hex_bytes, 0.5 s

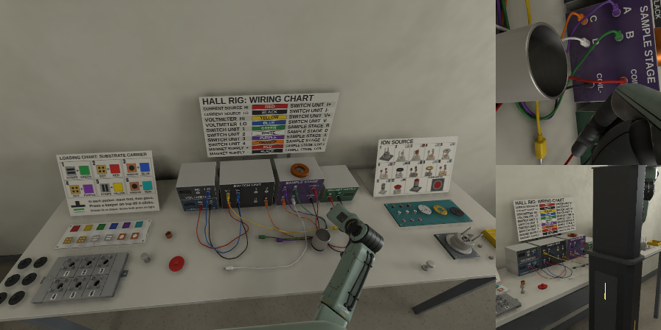R 411 772 487, 54 77 35, -53 -1 85, 10, tips 19 35 148, 21 77 150, 8 53 90, -13 49 80. Base. Head 86 42. Camera 840, 0 67 74, 100 0 0

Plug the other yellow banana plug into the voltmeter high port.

7E7833816AC27EAB7AE8A800800800800800800800800800800800800800800800800800
